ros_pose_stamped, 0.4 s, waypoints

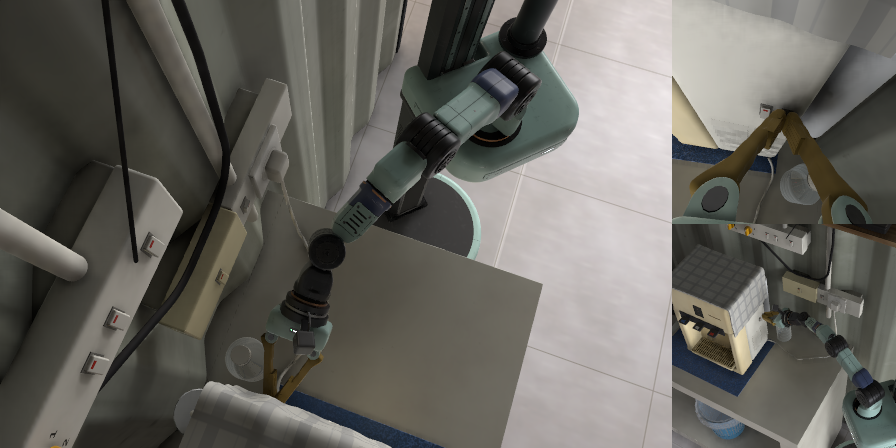R 339 -528 235, 63 -65 -42, -72 -70 1, 0. Camera 398 -455 1097, -28 12 -95, 42 91 -1
pose: {position: {x: 0.3389, y: -0.5277, z: 0.2349}, orientation: {x: 0.777, y: -0.326, z: 0.495, w: 0.213}}
gripper: {position: 0.0000}

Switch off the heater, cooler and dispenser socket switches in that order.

pose: {position: {x: 0.2561, y: -0.4893, z: 0.3207}, orientation: {x: 0.720, y: -0.525, z: 0.387, w: 0.238}}
gripper: {position: 0.0011}
